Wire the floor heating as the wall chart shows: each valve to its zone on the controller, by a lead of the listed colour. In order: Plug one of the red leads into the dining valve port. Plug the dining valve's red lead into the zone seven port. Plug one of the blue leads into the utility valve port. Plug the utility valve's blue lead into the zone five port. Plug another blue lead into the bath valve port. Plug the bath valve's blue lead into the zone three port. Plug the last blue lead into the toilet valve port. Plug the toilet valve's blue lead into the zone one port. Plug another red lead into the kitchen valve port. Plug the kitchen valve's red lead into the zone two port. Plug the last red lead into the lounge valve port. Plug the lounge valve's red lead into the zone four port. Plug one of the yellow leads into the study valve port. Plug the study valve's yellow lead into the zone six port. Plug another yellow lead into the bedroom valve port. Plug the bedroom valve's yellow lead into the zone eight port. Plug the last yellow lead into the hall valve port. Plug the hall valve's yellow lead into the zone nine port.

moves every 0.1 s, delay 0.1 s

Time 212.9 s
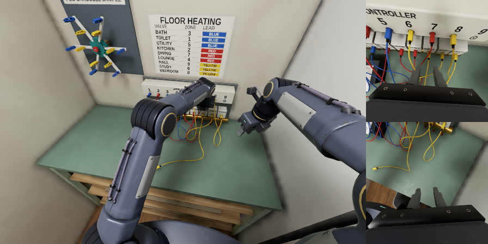C543 R558605347490596524592500539032e555530256 L526619408508587548599500483033e480554314

R442529508506473504500e492504519 L458479456494500501500
R442529506505473505500e491506523 L456481456493500501500
R441530505504473505500 L455482455493500501500
R441529504504472505500 L455482455493500502500
R440529502504472506500 L455482455493500502500
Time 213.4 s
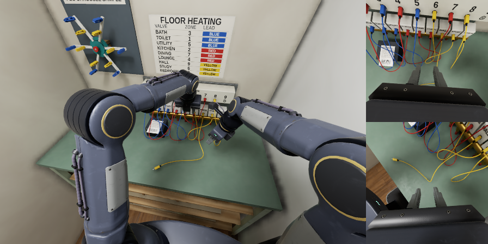C543 R527621351471593523562500579032e551533267 L505608385508592539598499483033e460538296

R441530500503472507500 L455481455493500502500
R443530499502472507500e487519538 L455482455493500502500
R443530498502472507500 L456481455493499501500
R442530496502471507500 L456481455493499501500
R445530495501471507500 L456481456493500502500
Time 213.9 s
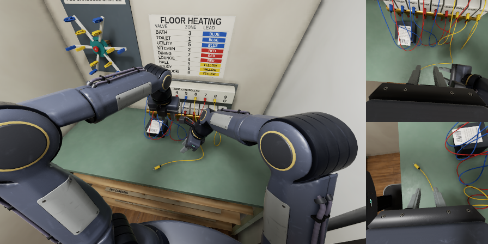C543 R496637351453588506514500599032e544541285 L481598362506596529599499483033e439532277

R447532494500471507500 L456481455493500502500
R452533494499472507500e478541539 L458481457494500502500
R460534493498474507500e478543534 L461482459494500502500
R474532493498480505500 L468486466495500501500
R487528493499486504500 L477489475496500501500
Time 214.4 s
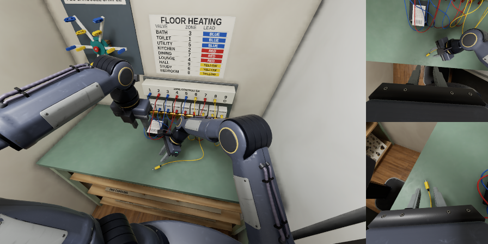C543 R470654348447582479463500593032e534561305 L459588339504598518599500483033e421536259

R495516496500493503500 L488494486
hold
R501499499500500500500 L500499498
R501499499
hold
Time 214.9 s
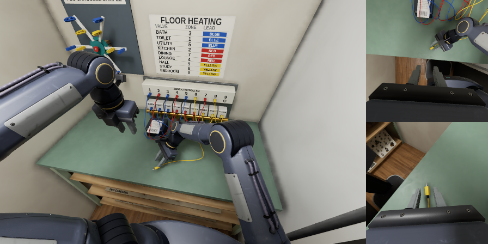C543 R466662346447580471451500587032e532569310 L453586333503599515599500483033e417538254

hold
hold
L502500499
R501499500
hold
hold
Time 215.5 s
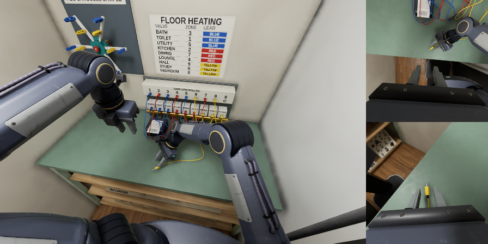C543 R466662346448580471451500587032e532569310 L453586333503599515599500483033e417538255

R501499499
hold
R500504498500499500500
R497514495500498500500
R496521495501498500500
R497523497
R500516498500499501468
